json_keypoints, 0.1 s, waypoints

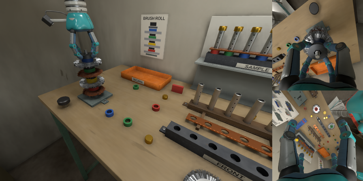R 354 -270 558, 0 0 -100, 0 100 0, 126, tips 0 -73 123, 72 0 123, 0 72 123, -72 0 123. L 461 409 192, -1 -1 -100, -11 99 -1, 46, tips 0 30 123, 29 0 123, 0 -29 123, -29 0 123. Base. Head 28 31. Camera 156 42 304, 75 40 -52, 47 -88 0
{"right": {"points": [354.5, -269.7, 678.3, 354.2, -342.7, 558.3, 354.1, -196.6, 558.3], "thumb": [0.0, -72.6, 123.2], "index": [72.4, 0.0, 123.3], "middle": [0.0, 72.4, 123.3], "ring": [-72.4, 0.0, 123.3]}, "left": {"points": [462.4, 411.1, 311.9, 457.9, 442.1, 191.5, 464.9, 376.7, 192.3], "thumb": [0.0, 29.8, 122.8], "index": [29.4, 0.0, 123.1], "middle": [0.0, -29.4, 123.2], "ring": [-29.1, 0.0, 122.7]}, "base": [0.0, 0.0, 0.000], "head": [0.486, 0.549]}

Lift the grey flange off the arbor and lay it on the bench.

{"right": {"points": [354.4, -269.8, 678.2, 354.2, -342.8, 558.1, 354.0, -196.7, 558.2]}, "left": {"points": [462.0, 411.4, 315.8, 458.1, 434.9, 195.5, 463.8, 384.4, 196.1], "thumb": [0.0, 14.5, 117.1], "index": [6.0, 0.0, 113.3], "middle": [0.0, -7.9, 114.5], "ring": [-8.6, 0.0, 114.1]}, "base": [0.3, 0.0, 0.000], "head": [0.483, 0.549]}
